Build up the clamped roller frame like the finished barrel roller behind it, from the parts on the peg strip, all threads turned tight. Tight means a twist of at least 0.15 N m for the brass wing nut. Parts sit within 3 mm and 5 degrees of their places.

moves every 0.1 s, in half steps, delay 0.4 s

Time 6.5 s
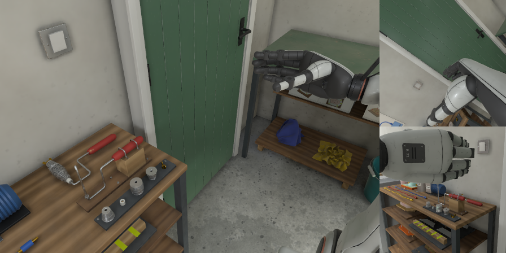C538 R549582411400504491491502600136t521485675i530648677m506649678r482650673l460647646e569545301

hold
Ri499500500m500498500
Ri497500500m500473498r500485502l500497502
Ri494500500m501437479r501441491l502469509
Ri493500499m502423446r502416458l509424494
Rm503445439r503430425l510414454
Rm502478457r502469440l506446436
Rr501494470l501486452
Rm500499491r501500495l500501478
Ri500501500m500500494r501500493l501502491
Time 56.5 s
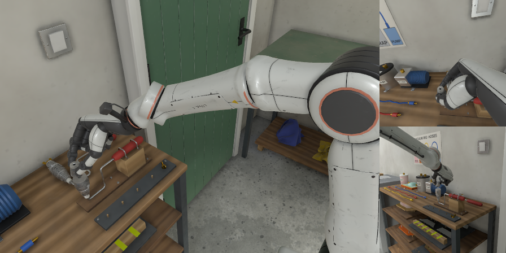C538 R423635379449574456433499575010t521545676i522588678m509564589r486560579l469560572e553548327

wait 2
R502500499t500505499i501496499
Rt500499500i500499500
Ri500501500
Rt500498500i500502500
Rt500498500i500502500
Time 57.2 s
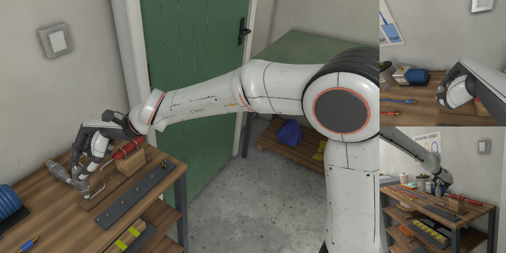C538 R423638379449574456434499575012t521543677i522589678m509564589r486560579l469560572e553549327

Rt500497500i500503500
hold
Rt500498500i499502500m500497504r500500504l501497503
Rm500497510r500498505l500498504
Rt500499500i499501500m499498512r500498510l501497508
R504496501t500495500i500504500l501499504
R510494505i500504500m499501506l502497505
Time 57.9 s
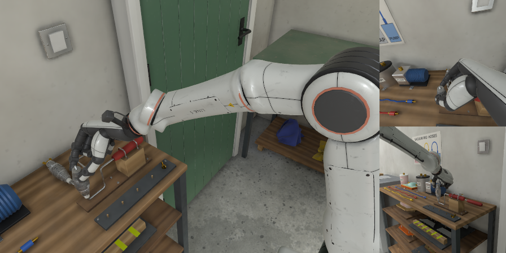C538 R423638379449574456434499575016t521540677i522593678m510562591r486560582l469558574e553549327

R519490513499502498500m500500503r500500503l501499504
R532488523499504498500m500500503r500500503l500500505
R550488533502504499500l500500502
R565492540502504499500m500501502r500499502l500500501
R578500547501506497500
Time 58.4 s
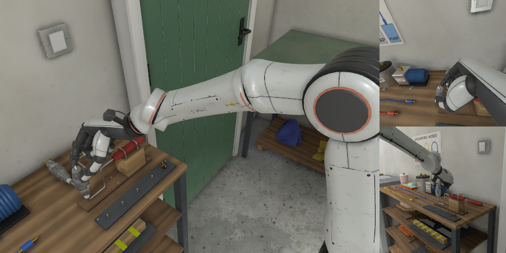C538 R425637380449574456434499575022t521535677i522597678m509561603r486558591l470555582e554548327

R585504551501506497500
R589510550501506496500
R589516550501506496500
R586526548501506497500
R585534549501506497500
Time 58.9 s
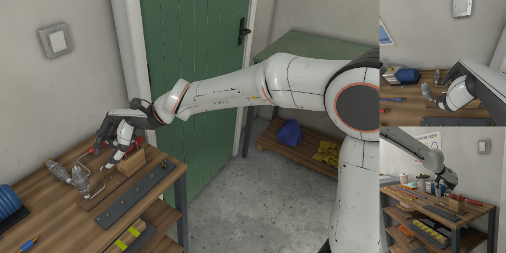C538 R442636392448575460438499579023t521535676i522598678m509562605r486557594l470555584e561546325

R581540546501506496500
R579546544503506495500
R574550544503506495500
R566552538501506496500
R551546528501504497500
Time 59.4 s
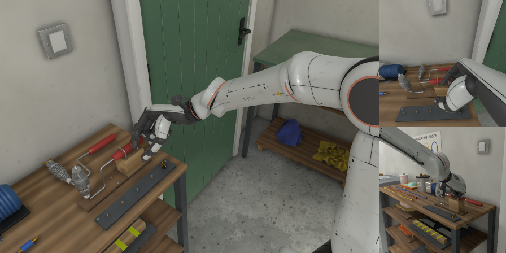C538 R465644406447577464443500582023t521535676i522598678m509562605r486557594l470555584e565546326

R533540517501504497500
R514532506
R499522498
R494512495
R497504497
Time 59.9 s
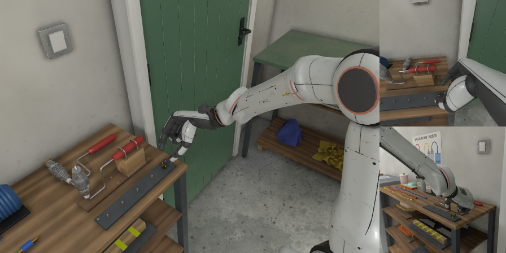C538 R481657415447578467447500585023t521535676i522598678m509562605r486557594l470555584e565548333

hold
hold
hold
hold
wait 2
R499500498
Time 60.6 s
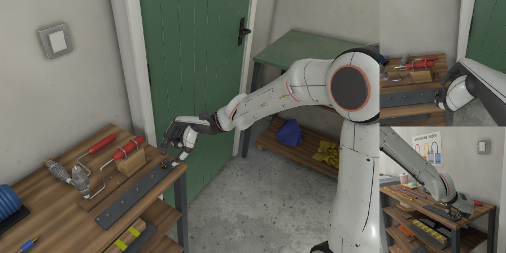C538 R481660415447579468448500585023t521535676i522598678m509562605r486557594l470555584e564548335

R497504497
R492510494500498500500
R489516491
R487518492503498501500
R487516492
R491512492500498500500
R496506495500498500500
R499502498
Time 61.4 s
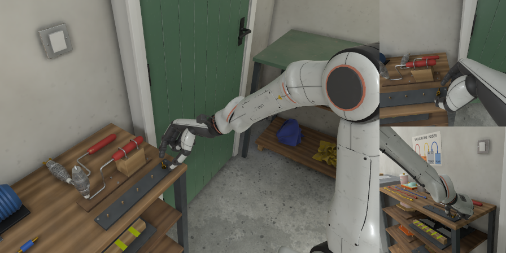C538 R478664413448579468446499584023t521535676i522598678m509562605r486557594l470555584e563549337

R499500498
hold
hold
Rt500503500i499498500
Rt500505500i499496500
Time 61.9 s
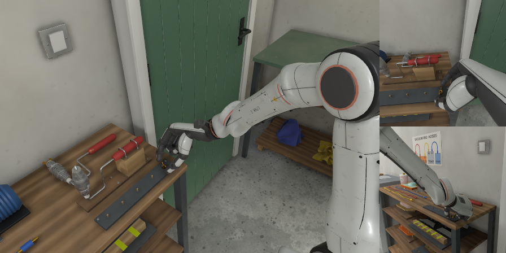C538 R477665413448579467445499584023t521535676i522598678m509562605r486557594l470555584e562550338

Ri499495500
Rt500504500i500495500
Rt500504500i500494500
Ri500494500
Rt500501499i500497499
Rt501505499i501494498m500500497r500501497l501501498
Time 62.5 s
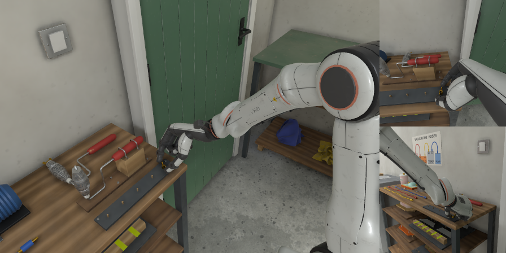C538 R477666413448579467445499584016t521540676i521594678m509562605r486557594l470555584e562550338

Rt501507498i502492497m500499495r500500496l501501496
Ri501492498m500499495r500500496
Rm500500495r500500496l501501496
R500494500m500500495r500500496l501501497
R500488500r500500496l501501497
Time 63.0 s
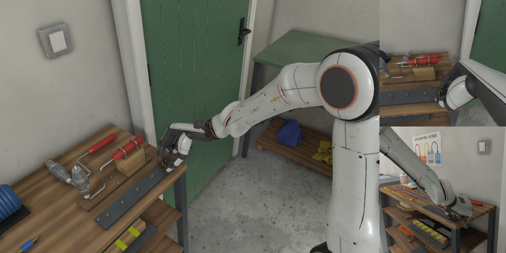C538 R477666413448579467445499584015t521540677i522593678m509562603r486558591l470556582e562550338

R502478499m500500496r500501496l500501497
R501470497t500507499i501494499m500500496r499501496l500501497
R497462499
R492458494500496500500m500500496r499501496l500501497
R481456485500490500500
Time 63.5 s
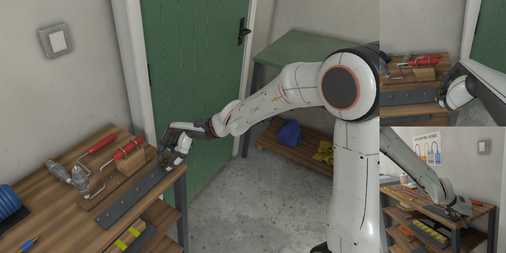C538 R477662413448579467446499584013t521541676i522590678m509562595r486558585l470557576e563549336

R466456477500484500500m500501497r500502498l500501498
R447454466500476500500
R433452460500470500500m500502499r500502499
R427454454500466500500
R424454452498466501500
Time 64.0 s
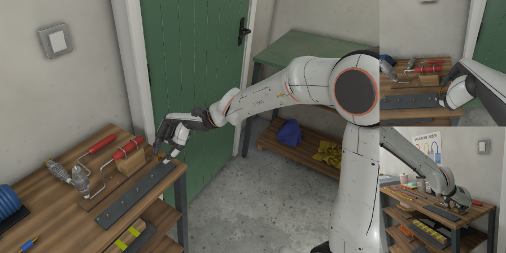C538 R472653410450579464440499580013t521542677i522590678m509562590r486559580l469559573e564547331

R422452451498466501500
R422452451499466503500
R422452451499466503500
R424454452499466503500
R422454453499466503500
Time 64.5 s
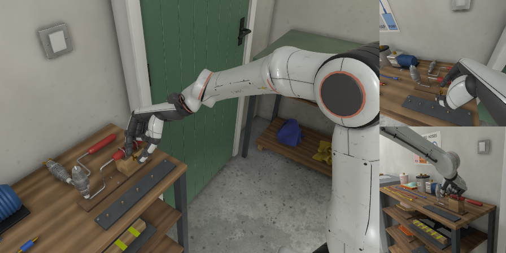C538 R454640397464579451419500559014t521542677i522590678m509564589r486561580l469559572e558549334

R420458454499466503500
R427466462498470501500
R439478473498476501500
R455488485499482503500
R471496494499490503500
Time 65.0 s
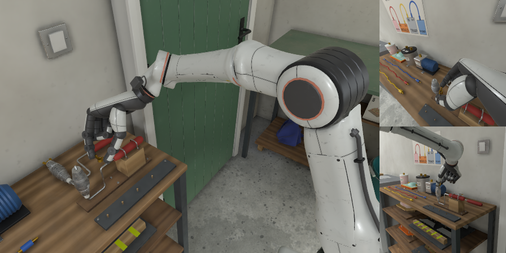C538 R433628383482580442404500529014t521542677i522590678m509564589r486561580l469559572e545555341

R487498498499496503500
hold
hold
hold
hold
